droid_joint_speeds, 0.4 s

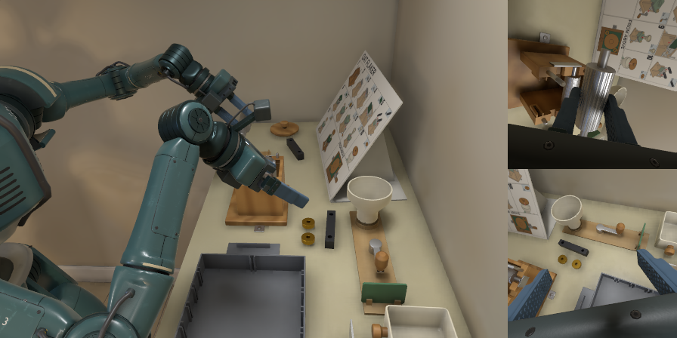R joints 65 19 -47 103 -143 93 38, 575 -46 238, 67 23 -70, 31 -95 -1, 110. L joints 65 62 -51 118 -120 77 129, 531 264 219, 67 -11 -73, 72 -15 68, 31. Torso joints 411. Base. Camera 502 -615 618, 4 85 -52, 99 -9 -8

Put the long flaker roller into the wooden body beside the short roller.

[0.00, 0.00, 0.00, 0.00, 0.00, 0.00, 0.00, 0.00, -0.37, -0.21, -0.17, 0.23, -0.93, -0.29, 0.52, 0.99, 0.000, 0.000, 0.000, 0.000]
